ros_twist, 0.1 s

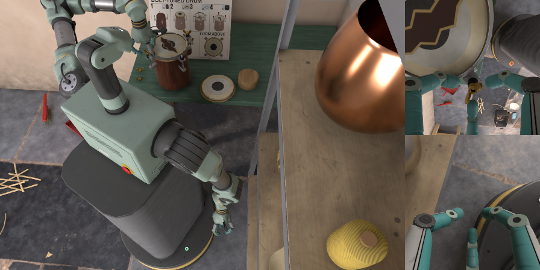R 88 -314 333, -34 -25 -91, -28 95 -15, 36, tips 0 -26 146, 22 13 147, -22 13 147. L 412 285 992, 0 0 -100, -39 -92 0, 44, tips 0 30 132, 26 -15 132, -26 -15 133. Base. Camera -223 -482 1839, 42 33 -85, 56 -83 -4

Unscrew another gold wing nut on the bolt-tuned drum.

right_twist: {linear: {x: 0.000, y: 0.000, z: 0.000}, angular: {x: 0.00, y: 0.00, z: 0.00}}
right_gripper: {position: 0.036}
right_thumb: {thumb_x: 0.000, thumb_y: 0.000, thumb_z: 0.000}
right_index: {index_x: 0.000, index_y: 0.000, index_z: 0.000}
right_middle: {middle_x: 0.000, middle_y: 0.000, middle_z: 0.000}
left_twist: {linear: {x: 0.003, y: 0.001, z: -0.007}, angular: {x: -0.01, y: 0.02, z: -2.11}}
left_gripper: {position: 0.045}
left_thumb: {thumb_x: 0.000, thumb_y: 0.000, thumb_z: 0.000}
left_index: {index_x: 0.000, index_y: 0.000, index_z: 0.000}
left_middle: {middle_x: 0.000, middle_y: 0.000, middle_z: 0.000}
cmd_vel: {linear: {x: 0.000, y: 0.000}, angular: {z: 0.00}}
